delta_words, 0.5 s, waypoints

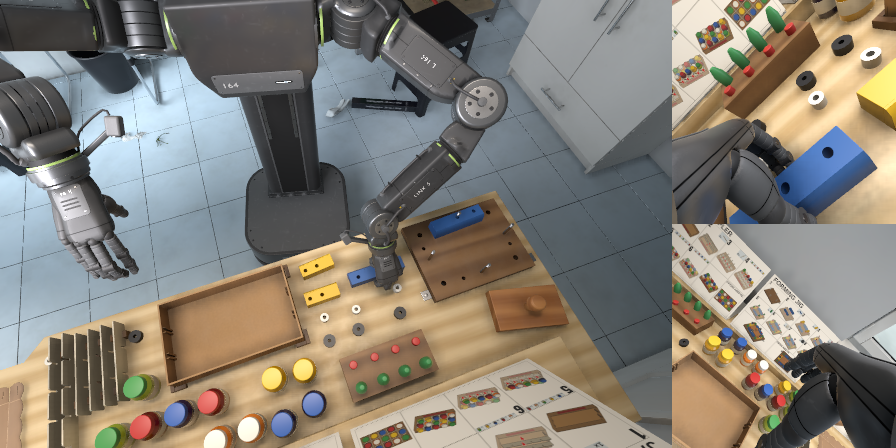R -320 483 211, 0 100 0, 34 0 -94, 81, tips 13 -10 103, 18 89 104, 3 90 105, -11 90 102, -24 88 86. L 97 868 274, -5 99 13, -33 -14 94, 37, tips 12 2 104, 20 -47 106, 5 -49 105, -8 -34 55, -18 -33 50. Base. Camera 845, -1 90 44, 100 1 0

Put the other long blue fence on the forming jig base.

R right 0t500500500i500500500m500500500r500500500 L right 0 close 19t501487501i498508497m500507497r500500499l501500499 B500500500
